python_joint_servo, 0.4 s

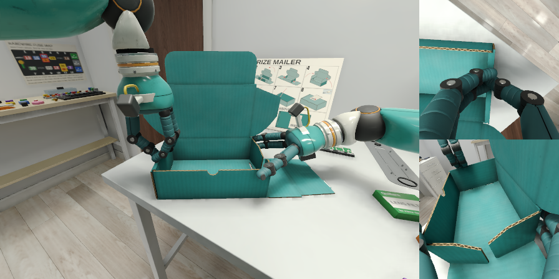R joints 41 48 -39 78 128 -56 16, 500 -119 56, 12 93 -36, 97 -18 -16, 126, tips 0 -97 132, 12 70 146, -12 68 146. L joints 75 39 -61 93 77 -93 -26, 466 86 87, 1 -3 -100, 3 100 -3, 0, tips 0 3 144, 12 3 143, -12 -6 145. Torso joints 485. Base. Head -3 27. Camera 197 -5 252, 89 -5 -45, -5 -100 0
right.servo_j([0.716, 0.840, -0.687, 1.360, 2.235, -0.983, 0.271])
right.gripper.move(0.126)
right.move_thumb(0.000, -0.097, 0.132)
right.move_index(0.012, 0.070, 0.146)
right.move_middle(-0.012, 0.068, 0.146)
left.servo_j([1.309, 0.689, -1.058, 1.627, 1.352, -1.629, -0.449])
left.gripper.move(0.000)
left.move_thumb(0.000, 0.003, 0.144)
left.move_index(0.012, 0.003, 0.143)
left.move_middle(-0.012, -0.006, 0.145)
torso.move(0.485)
base.move(0.000, 0.000, 0.000)
head.move(-0.052, 0.471)

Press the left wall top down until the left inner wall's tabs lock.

right.servo_j([0.714, 0.835, -0.680, 1.364, 2.228, -0.974, 0.246])
right.move_thumb(0.000, -0.089, 0.138)
right.move_middle(-0.012, 0.049, 0.150)
left.servo_j([1.296, 0.674, -1.074, 1.605, 1.333, -1.609, -0.453])
left.move_thumb(0.000, -0.023, 0.126)
left.move_index(0.012, 0.019, 0.133)
left.move_middle(-0.012, 0.018, 0.133)
torso.move(0.483)
